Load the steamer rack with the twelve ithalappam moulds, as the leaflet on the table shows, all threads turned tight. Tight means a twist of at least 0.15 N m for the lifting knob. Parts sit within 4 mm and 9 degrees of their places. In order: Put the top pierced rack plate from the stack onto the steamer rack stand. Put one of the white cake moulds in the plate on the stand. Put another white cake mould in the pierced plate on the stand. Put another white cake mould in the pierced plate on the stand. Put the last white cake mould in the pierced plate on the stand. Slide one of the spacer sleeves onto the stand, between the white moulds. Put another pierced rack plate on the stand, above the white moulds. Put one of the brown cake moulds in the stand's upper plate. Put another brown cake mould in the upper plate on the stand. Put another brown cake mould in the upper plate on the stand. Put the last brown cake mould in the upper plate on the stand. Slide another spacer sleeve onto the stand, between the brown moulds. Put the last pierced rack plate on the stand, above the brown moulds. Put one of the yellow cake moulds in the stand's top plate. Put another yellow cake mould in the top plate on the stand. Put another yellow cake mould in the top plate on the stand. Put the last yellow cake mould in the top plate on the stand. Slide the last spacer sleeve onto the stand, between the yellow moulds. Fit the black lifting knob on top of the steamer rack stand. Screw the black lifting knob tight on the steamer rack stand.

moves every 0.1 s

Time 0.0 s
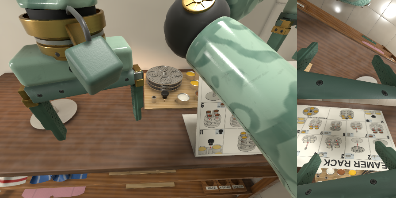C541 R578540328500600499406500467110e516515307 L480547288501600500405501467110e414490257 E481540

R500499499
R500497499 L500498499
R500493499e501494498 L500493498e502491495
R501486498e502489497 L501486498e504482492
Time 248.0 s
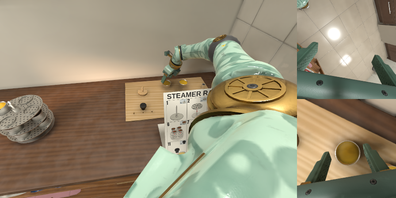C546 R526639427475594524570500572066e558553353 L405574233487586451444453432110e400496196 E447546

hold
R501508499
R500516499
R500520499
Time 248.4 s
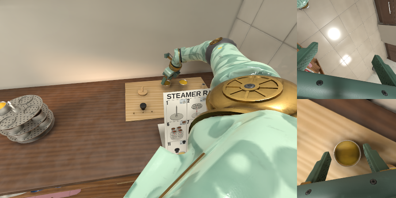C546 R526642427475594523570500572066e556555353 L405574233487586451444453432110e400496196 E447546

R500519500
R500513499
hold
R500499500501500500500
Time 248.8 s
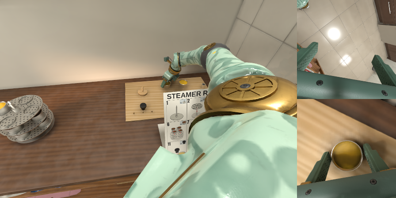C546 R526648427475594524570500572066e553559353 L405574233487586451444453432110e400496196 E447546

hold
hold
R500500500500500500484
hold
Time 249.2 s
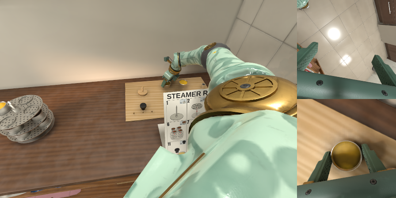C546 R526648427476594524570500572060e554559353 L405574233487586451444453432110e400496196 E447546

hold
hold
R500498499
R498493498500500500494
R494486496
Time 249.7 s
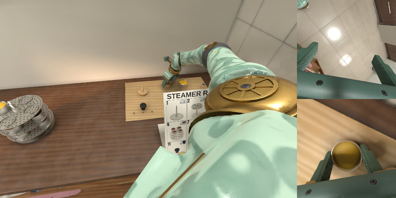C546 R526647427475594524570500572054e554558353 L405574233487586451444453432110e400496196 E447546

R484481491
R474478485500501500500
R464478480
R459478477499501500500
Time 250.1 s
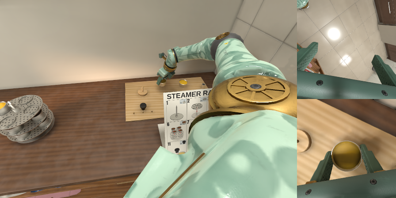C546 R516638421476594525570499571054e560551353 L405574233487586451444453432110e400496196 E447546

R456479476499501500500
R455479476500502500500
R455480476
R455481476500501500500
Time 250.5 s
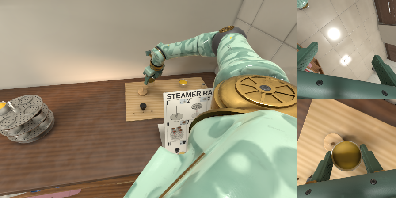C546 R497630411476594525572500570054e559547353 L405574233487586451444453432110e400496196 E447546

R455481476499501500500
R454481475499502500500e479491506
R454480476
R455480476500501500500
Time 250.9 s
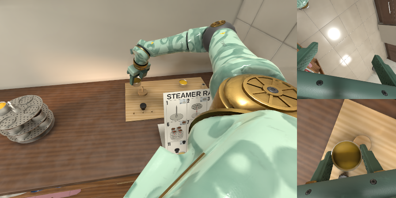C546 R480623402477594525573500568054e551544356 L405574233487586451444453432110e400496196 E447546

R455481475500501500500
R456481476
R459483478500501500500
R464484481
